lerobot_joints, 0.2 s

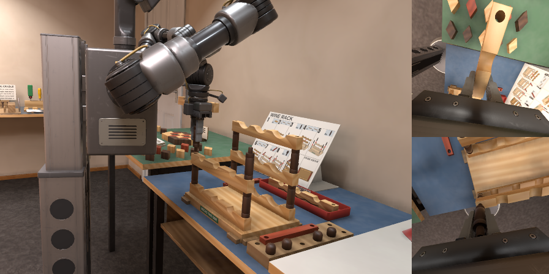R joints 124 -9 -95 127 -61 20 34, 285 31 225, 0 0 -100, 27 -96 0, 22. L joints 153 59 -124 140 -82 36 91, 334 372 307, 0 0 -100, 96 28 0, 24. Torso joints 664. Base. Camera 44 -1050 439, 24 95 -19, 97 -24 5
{"right_j1.pos": 123.8, "right_j2.pos": -8.7, "right_j3.pos": -95.2, "right_j4.pos": 127.4, "right_j5.pos": -60.6, "right_j6.pos": 19.8, "right_j7.pos": 33.8, "right_grip.pos": 20, "left_j1.pos": 152.6, "left_j2.pos": 58.7, "left_j3.pos": -123.6, "left_j4.pos": 140.0, "left_j5.pos": -81.9, "left_j6.pos": 35.9, "left_j7.pos": 90.6, "left_grip.pos": 22, "t1.pos": 664.4, "forward.pos": 0.0, "left.pos": 0.0, "turn_left.pos": 0.0}

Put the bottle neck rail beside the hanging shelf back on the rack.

{"right_j1.pos": 123.0, "right_j2.pos": -9.0, "right_j3.pos": -95.9, "right_j4.pos": 127.4, "right_j5.pos": -60.6, "right_j6.pos": 18.9, "right_j7.pos": 33.8, "right_grip.pos": 0, "left_j1.pos": 152.6, "left_j2.pos": 58.7, "left_j3.pos": -123.6, "left_j4.pos": 140.0, "left_j5.pos": -81.9, "left_j6.pos": 35.9, "left_j7.pos": 90.5, "left_grip.pos": 0, "t1.pos": 664.4, "forward.pos": 0.0, "left.pos": 0.0, "turn_left.pos": 0.0}
